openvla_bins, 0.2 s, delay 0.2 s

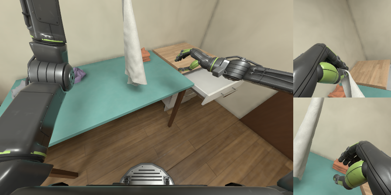R 166 -169 495, -61 13 78, -32 -94 -10, 33, tips 15 23 124, 21 71 126, 4 70 125, -12 71 121, -27 73 109. L -72 -387 322, 55 16 82, -26 97 -2, 0, tips 14 -41 125, 21 -50 126, 4 -50 127, -13 -47 122, -28 -49 109. Base. Head 0 48. Camera 1313, 0 -67 -74

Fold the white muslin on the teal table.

128 128 127 128 128 128 87 128 128 128 128 128 128 128 128 128 128 128 128 128 128 128 128 128 127 128 128 128 0 128 128 128 128 128 128 128 128 128 128 128 128 128 128 128 132 172 103 128 128
